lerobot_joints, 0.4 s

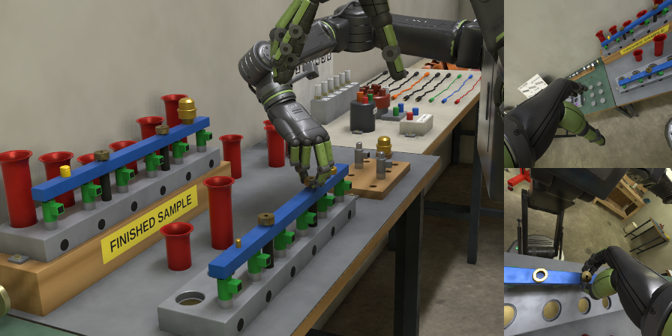R joints 97 26 -100 91 134 -77 -82, 383 -29 130, -2 -1 -100, -77 63 1, 17, tips 15 31 124, 24 63 125, 6 63 125, -10 43 56, -22 41 51. L joints 123 85 -58 118 104 -114 36, 282 383 395, 0 0 -100, -100 0 0, 96, tips 15 12 123, 21 -106 124, 4 -106 125, -13 -107 122, -28 -104 102. Torso joints 415. Base. Camera 197 1100 519, 24 -92 -30, -97 -24 -4
{"right_j1.pos": 97.1, "right_j2.pos": 25.5, "right_j3.pos": -99.7, "right_j4.pos": 91.0, "right_j5.pos": 134.1, "right_j6.pos": -77.1, "right_j7.pos": -82.3, "right_grip.pos": 18, "right_thumb_x.pos": 14.9, "right_thumb_y.pos": 31.4, "right_thumb_z.pos": 124.0, "right_index_x.pos": 23.9, "right_index_y.pos": 63.4, "right_index_z.pos": 124.9, "right_middle_x.pos": 5.5, "right_middle_y.pos": 63.4, "right_middle_z.pos": 124.6, "right_ring_x.pos": -10.2, "right_ring_y.pos": 42.7, "right_ring_z.pos": 56.2, "right_little_x.pos": -21.7, "right_little_y.pos": 41.3, "right_little_z.pos": 51.5, "left_j1.pos": 123.0, "left_j2.pos": 85.5, "left_j3.pos": -58.4, "left_j4.pos": 118.2, "left_j5.pos": 103.6, "left_j6.pos": -114.4, "left_j7.pos": 35.6, "left_grip.pos": 100, "left_thumb_x.pos": 15.1, "left_thumb_y.pos": 12.0, "left_thumb_z.pos": 123.1, "left_index_x.pos": 21.1, "left_index_y.pos": -105.7, "left_index_z.pos": 124.2, "left_middle_x.pos": 4.0, "left_middle_y.pos": -106.2, "left_middle_z.pos": 125.3, "left_ring_x.pos": -12.5, "left_ring_y.pos": -106.9, "left_ring_z.pos": 121.5, "left_little_x.pos": -28.1, "left_little_y.pos": -104.4, "left_little_z.pos": 102.2, "t1.pos": 415.3, "forward.pos": 0.0, "left.pos": 0.0, "turn_left.pos": 0.0}

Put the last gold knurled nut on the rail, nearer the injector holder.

{"right_j1.pos": 108.3, "right_j2.pos": 37.6, "right_j3.pos": -112.1, "right_j4.pos": 112.4, "right_j5.pos": 120.5, "right_j6.pos": -41.4, "right_j7.pos": -32.6, "right_grip.pos": 2, "right_thumb_x.pos": 17.1, "right_thumb_y.pos": 52.8, "right_thumb_z.pos": 116.3, "right_index_x.pos": 21.8, "right_index_y.pos": 53.0, "right_index_z.pos": 121.3, "right_middle_x.pos": 5.4, "right_middle_y.pos": 53.9, "right_middle_z.pos": 120.8, "right_ring_x.pos": -10.3, "right_ring_y.pos": 43.1, "right_ring_z.pos": 55.7, "right_little_x.pos": -21.1, "right_little_y.pos": 40.9, "right_little_z.pos": 51.9, "left_j1.pos": 122.9, "left_j2.pos": 85.4, "left_j3.pos": -58.4, "left_j4.pos": 117.9, "left_j5.pos": 103.5, "left_j6.pos": -114.3, "left_j7.pos": 35.4, "left_grip.pos": 100, "left_thumb_x.pos": 15.1, "left_thumb_y.pos": 12.0, "left_thumb_z.pos": 123.1, "left_index_x.pos": 21.1, "left_index_y.pos": -105.6, "left_index_z.pos": 124.2, "left_middle_x.pos": 4.0, "left_middle_y.pos": -106.2, "left_middle_z.pos": 125.3, "left_ring_x.pos": -12.5, "left_ring_y.pos": -106.9, "left_ring_z.pos": 121.5, "left_little_x.pos": -28.1, "left_little_y.pos": -104.4, "left_little_z.pos": 102.2, "t1.pos": 414.7, "forward.pos": 0.0, "left.pos": 0.0, "turn_left.pos": 0.0}
